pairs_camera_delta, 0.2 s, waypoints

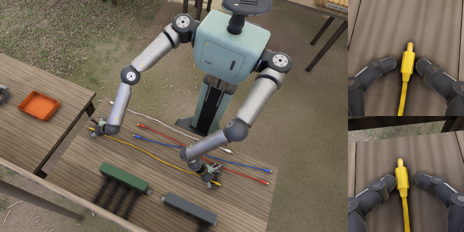R -492 79 1415, -67 4 74, 45 -77 45, 24, tips 0 -22 144, 23 101 130, 0 20 146, -23 101 130. L 235 373 1293, 56 58 59, -32 81 -49, 24, tips 0 22 145, 23 -101 131, 0 -20 146, -23 -102 130. Base. Camera 2148, 6 -50 -86

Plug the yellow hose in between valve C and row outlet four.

R: position x=+0 y=+3 z=+3 rotation rx=-0.2 ry=-0.1 rz=-0.2 grip=-1 thumb thumb_x=+0 thumb_y=+0 thumb_z=+0 index index_x=+0 index_y=+2 index_z=-1 middle middle_x=+0 middle_y=+0 middle_z=+0 ring ring_x=+0 ring_y=+2 ring_z=-1 | L: position x=+0 y=+2 z=+4 rotation rx=-0.1 ry=-0.1 rz=+0.2 grip=+1 thumb thumb_x=+0 thumb_y=+0 thumb_z=+0 index index_x=+0 index_y=-2 index_z=-2 middle middle_x=+0 middle_y=+0 middle_z=+0 ring ring_x=+0 ring_y=-1 ring_z=-1 | base forward=+0 left=+0 turn_left=+0.0
